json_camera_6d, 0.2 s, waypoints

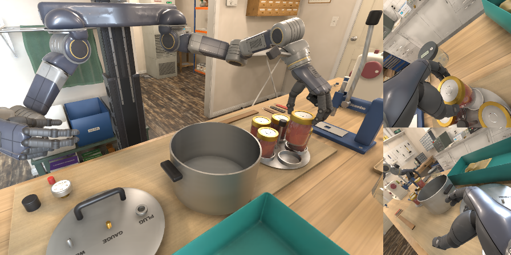R -301 4 479, 62 -6 79, 76 33 -57, 80, tips 15 -1 124, 24 94 125, 6 95 125, -10 40 66, -21 39 60. L 325 -37 591, -1 86 51, -64 -40 66, 58, tips 15 -11 124, 23 -84 125, 6 -83 125, -10 -43 56, -22 -42 51. Base. Camera 450, 0 -86 -50
{"right": {"position": [-0.301, 0.004, 0.479], "rotation": [0.224, -0.942, -0.249, 0.756, 0.329, -0.566], "gripper": 0.080, "thumb": [0.015, -0.001, 0.124], "index": [0.024, 0.094, 0.125], "middle": [0.006, 0.095, 0.125], "ring": [-0.010, 0.040, 0.066], "little": [-0.021, 0.039, 0.060]}, "left": {"position": [0.325, -0.037, 0.591], "rotation": [-0.772, 0.318, -0.551, -0.636, -0.401, 0.660], "gripper": 0.058, "thumb": [0.015, -0.011, 0.124], "index": [0.023, -0.084, 0.125], "middle": [0.006, -0.083, 0.125], "ring": [-0.010, -0.043, 0.056], "little": [-0.022, -0.042, 0.051]}, "base": [0.000, 0.000, 0.000]}

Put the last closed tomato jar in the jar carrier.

{"right": {"position": [-0.301, 0.003, 0.480], "rotation": [0.224, -0.942, -0.249, 0.756, 0.329, -0.566], "gripper": 0.080, "thumb": [0.015, -0.001, 0.124], "index": [0.024, 0.094, 0.125], "middle": [0.006, 0.094, 0.125], "ring": [-0.010, 0.040, 0.066], "little": [-0.022, 0.040, 0.059]}, "left": {"position": [0.324, -0.007, 0.609], "rotation": [-0.771, 0.320, -0.551, -0.637, -0.393, 0.663], "gripper": 0.043, "thumb": [0.017, -0.031, 0.122], "index": [0.022, -0.073, 0.124], "middle": [0.006, -0.072, 0.123], "ring": [-0.010, -0.043, 0.056], "little": [-0.022, -0.042, 0.051]}, "base": [0.000, 0.000, 0.000]}
